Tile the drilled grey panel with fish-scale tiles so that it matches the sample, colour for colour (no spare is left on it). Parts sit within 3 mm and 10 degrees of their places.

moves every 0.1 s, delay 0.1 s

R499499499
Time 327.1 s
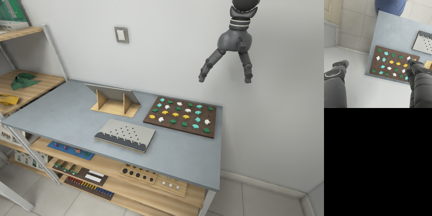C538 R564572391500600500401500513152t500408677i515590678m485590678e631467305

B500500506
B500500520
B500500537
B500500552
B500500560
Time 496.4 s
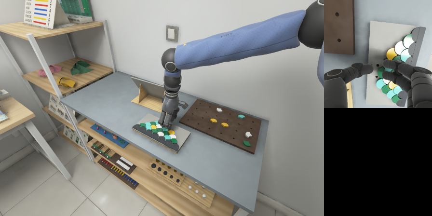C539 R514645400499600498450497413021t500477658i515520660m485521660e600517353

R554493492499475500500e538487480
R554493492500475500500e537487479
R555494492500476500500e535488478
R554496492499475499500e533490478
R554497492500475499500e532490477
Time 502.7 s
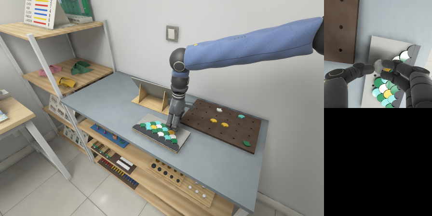C539 R518645395498600496452495412014t500480659i515517661m485517660e610522351

R483501500501507500500
R490500500t500504498i500496498m500497498
R495499500500501500500
hold
hold
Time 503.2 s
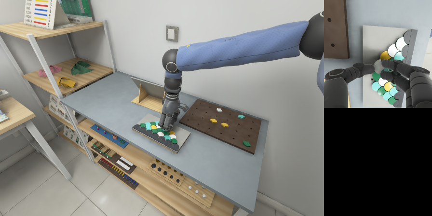C539 R512646395498600496444496417014t500480659i515517661m485517660e605524353

Rm500497499
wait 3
R499499499
hold
hold
R499500500501500500500
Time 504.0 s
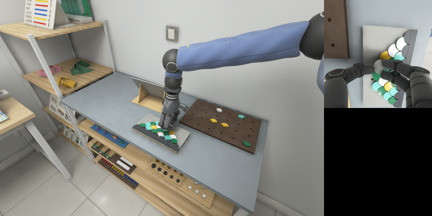C539 R512646395498600496444496417014t500480659i515517661m485517660e605524353

R500502500502500499500
R501503500502499499500
R501504499502499499500
R500505499
R499505499
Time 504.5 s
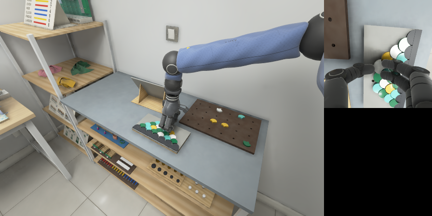C539 R513648396499600499445499417014t500480659i515517661m485517660e605525353

R499504499
R499503499
hold
R499501499
hold
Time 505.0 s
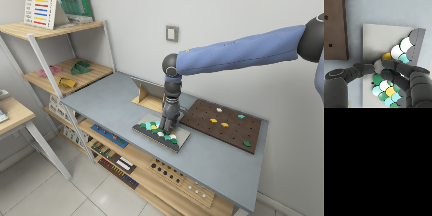C539 R512650396499600499445499417014t500480659i515517661m485517660e605526354

hold
R499499499
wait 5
R499498499t500502499i500498499m500498499
R499497499t500501500i500499500m500499500
R499496499t500498500i500501500m500501500
R500494500t500497500i500503500m500503500
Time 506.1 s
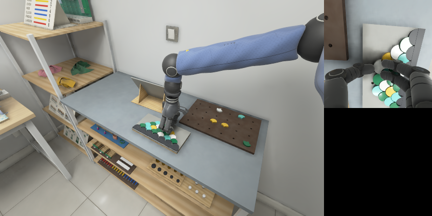C539 R512650396499600499445499417014t500480659i515517660m485516660e605526354

R507489502t500496500i500504500m500504500
R516485504t500498500m500504500
R530485507
R541488510499501501500
R549491513e533496484
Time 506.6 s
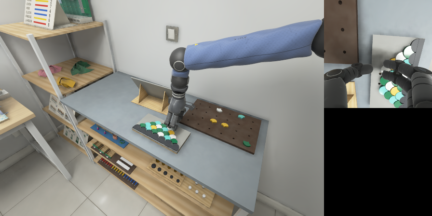C539 R520644398499600499445499417022t500477659i515521661m485521660e611523351

R552493514
R552495514
R553498513499500499500
R553500513e525501485
R552501513499501500500e524501485
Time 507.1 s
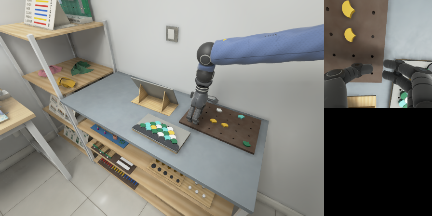C539 R550642406498600497444496417022t500477659i515521661m485521660e628522342

R548500513e521502487
R543501511e516503490
R532502508
R522503505
R511502503
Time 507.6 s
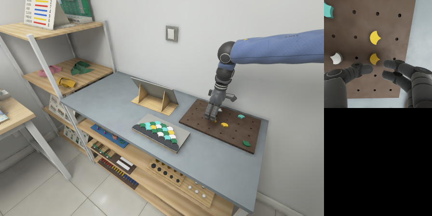C539 R572643412497600496444495418022t500477659i515521661m485521660e638522335

R504501501
R500500500
hold
hold
R499498499
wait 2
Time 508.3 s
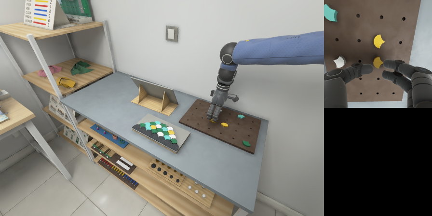C539 R575644412498600497444496418022t500477659i515521661m485521660e640523334

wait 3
R499504500500499500500
R499509500
R499513500500499500500
R499513500500499500500
R499511499
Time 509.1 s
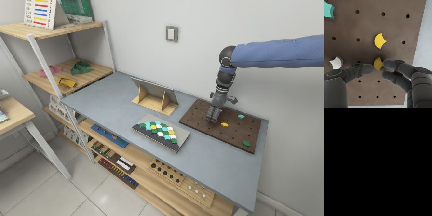C539 R575649413497600496445496417022t500477659i515521661m485521660e639525335

R500507498t500506500i500495500m500495500
R500503499t500507500
Ri500494500m500495500
Rt500499500i500498500m500495500
R498500499t500500499i500498499m500498499
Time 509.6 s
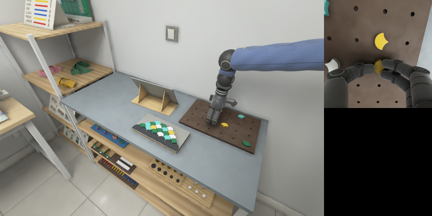C539 R575652413497600496445496417014t500481659i515518661m485517661e639527336

Rt500502498i500497498m500498498
Rt500505497i500496497m500497497
R499499499
R499495499t500505498i500495498m500496498
R499490499
R499487499
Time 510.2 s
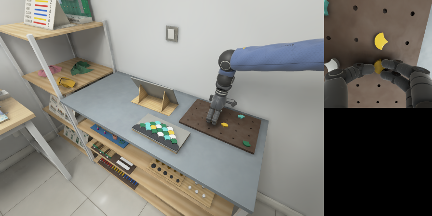C539 R575652413497600496445496417014t500480658i515518660m485517660e639527336

R498486499
R491488498
R481489498e488494507
R467491498
R455491497
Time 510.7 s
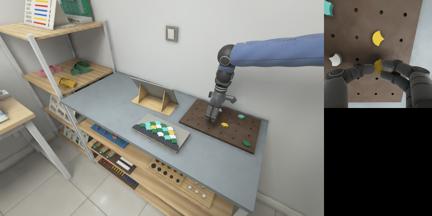C539 R571646413497600496445496417014t500480659i515517661m485517660e637524336

R448493496
R445495496
R444497495e466502520
R445499495e465501519
R444499495500501500500e465503518
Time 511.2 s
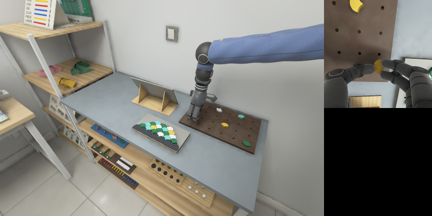C539 R545644411498600496445496417014t500480659i515517661m485517660e623523345

R444499495e464507518
R445500496e463507517
R448500496500500501500e464506515
R453501496
R460501496
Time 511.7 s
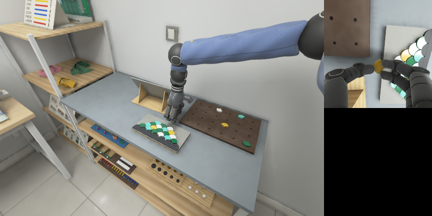C539 R516644409498600496444496417014t500480659i515517661m485517660e603524354

R470502497
R480501498
R489500499
R495500499
R498500499
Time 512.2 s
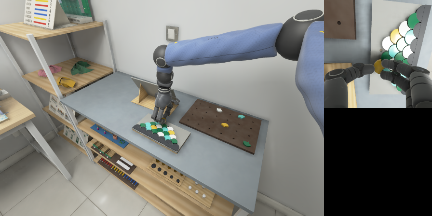C539 R503645408498600496444495417014t500480659i515517661m485517660e593527357

hold
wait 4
R500499499
hold
hold
hold
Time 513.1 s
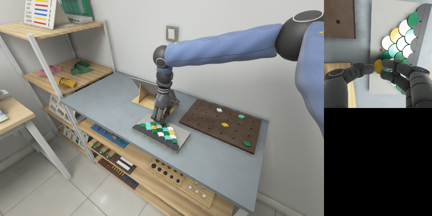C539 R502646408497600496444495417014t500480659i515517661m485517660e593527358

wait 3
R499500499501500499500
R500502500501500498500
R500504500501499498500
R500504500
R500504499501500499500
R499504499
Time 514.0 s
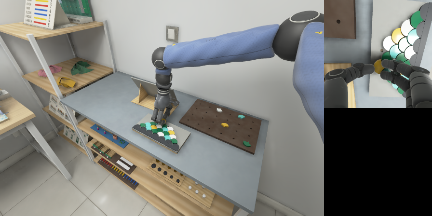C539 R503648408499600497445497417014t500480659i515517661m485517660e592527358

R498504498
R499503499
R499502499
R499501499
hold
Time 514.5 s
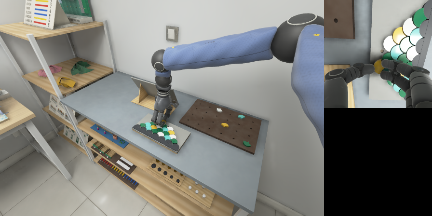C539 R503650408500600498445498417014t500480659i515517661m485517660e591529358

hold
R499499499t500503499i500497498m500498499
R499498499t500501500i500499500m500499500
R499496499t500499500i500501500m500501500
R501494499500499500500t500497500i500503500m500503500
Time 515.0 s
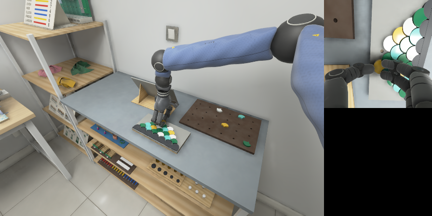C539 R503650408500600498445498417014t500480659i515517661m485516660e591529358

R507491496500494500500t500496500i500504500m500504500
R516488493500487500500t500498500m500504500e515487493
R529487489500477500500e524482489
R540489484500468500500e533480485
R547491481499462501500e539479481
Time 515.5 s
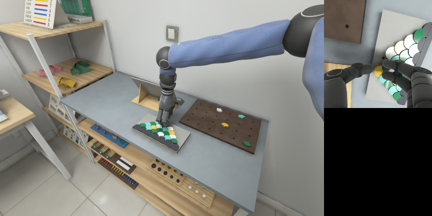C539 R508646406500600498457498410021t500477659i515521661m485520660e598523355

R551492480499459500500
R551493481500458500500
R551495480499458500500
R551496480499459500500e535484476
R552497480499459499500e534483474
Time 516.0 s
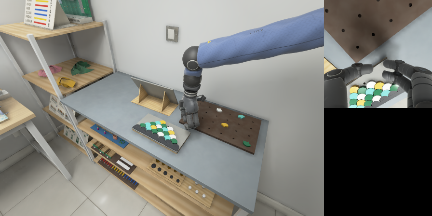C539 R537642395501600498535498407021t500477659i515521661m485521660e619512344

R552498480500458499500e534486473
R552499480500458499500e534488472
R551499480499458499500e533490472
R551499480499458499500e533491470
R551500480499459499500e534492468
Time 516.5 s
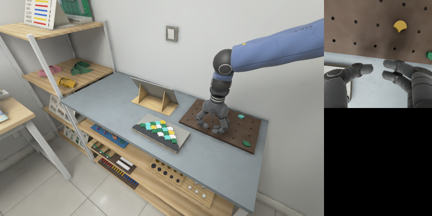C539 R565642385503600499591497458021t500477659i515521661m485521660e637503328

R551500480500459499500e535496466
R549501480500460499500e543514465
R546501481500463499500e550533464
R540501485500468499500e546538467
R532501487499474499500e533528473
